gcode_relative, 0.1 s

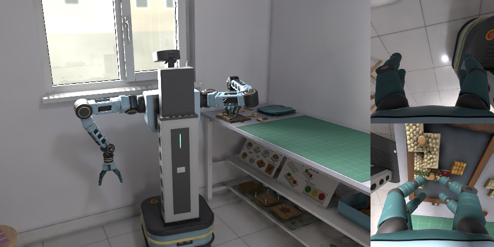R 200 -466 801, 0 0 -100, 34 -94 0, 26, tips 19 -21 131, 19 21 132, -19 22 131, -19 -21 131. L 100 394 458, 0 0 -100, 0 -100 0, 112, tips 19 66 131, 19 -66 131, -19 -66 131, -19 66 131. Base. Camera -1837 407 1365, 93 -24 -28, -26 -97 -2

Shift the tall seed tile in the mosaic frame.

T1 G91 G1 X0.1 Y-0.4 Z-3.1 A0.0 B0.0 C0.0 S16.6
T1 M100 (thumb) 0.0 2.3 0.0
T1 M100 (index) 0.0 -2.3 0.0
T1 M100 (middle) 0.0 -1.9 0.0
T1 M100 (ring) 0.0 2.0 0.0
